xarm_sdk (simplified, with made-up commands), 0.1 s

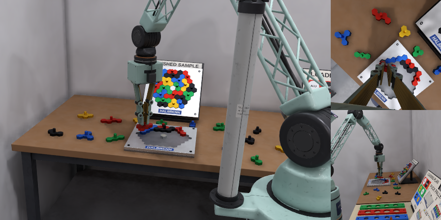R 510 525 83, 0 0 -100, 63 -77 0, 11. Base. Camera -827 306 609, 94 9 -34, 12 -99 5
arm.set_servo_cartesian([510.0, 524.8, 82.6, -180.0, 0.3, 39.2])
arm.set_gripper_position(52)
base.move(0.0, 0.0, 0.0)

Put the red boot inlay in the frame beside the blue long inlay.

arm.set_servo_cartesian([509.9, 524.8, 79.6, -179.9, 0.3, 39.1])
arm.set_gripper_position(1)
base.move(0.0, -0.2, 0.0)
